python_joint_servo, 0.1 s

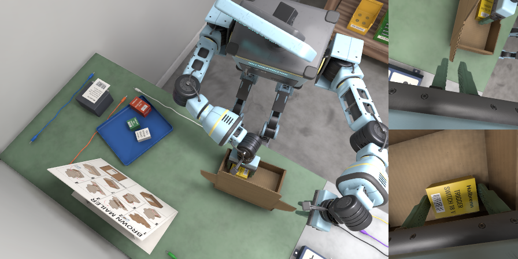R joints 124 5 -101 83 87 -79 78, 534 37 26, 17 -1 -99, 0 -100 1, 87. L joints 129 30 -75 46 106 -105 -66, 642 267 226, -4 -40 -92, -100 -2 6, 20. Torso joints 384. Base. Camera 908 50 1232, -36 -20 -91, -40 92 -5
right.servo_j([2.163, 0.084, -1.764, 1.447, 1.517, -1.370, 1.370])
right.gripper.move(0.087)
left.servo_j([2.246, 0.532, -1.315, 0.797, 1.857, -1.834, -1.151])
left.gripper.move(0.020)
torso.move(0.384)
base.move(0.000, 0.000, 0.000)

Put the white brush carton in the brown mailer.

right.servo_j([2.177, 0.086, -1.752, 1.450, 1.529, -1.385, 1.367])
left.servo_j([2.246, 0.532, -1.315, 0.798, 1.857, -1.834, -1.150])
